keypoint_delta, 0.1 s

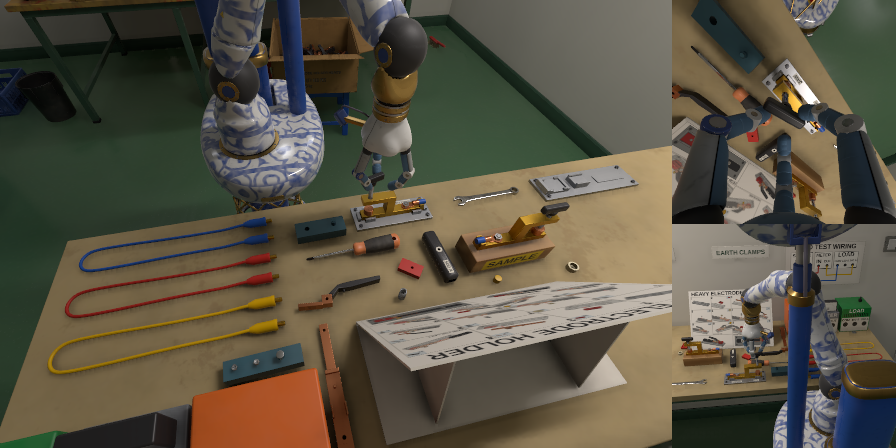R 91 449 473, 0 100 0, 84 0 54, 38, tips 0 -26 147, 24 13 147, -23 14 146. Base. Camera 583, 1 78 62, 100 -1 0

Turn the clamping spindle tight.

R496500496494500528503500473t500500500i499500500m500500500 B500500500
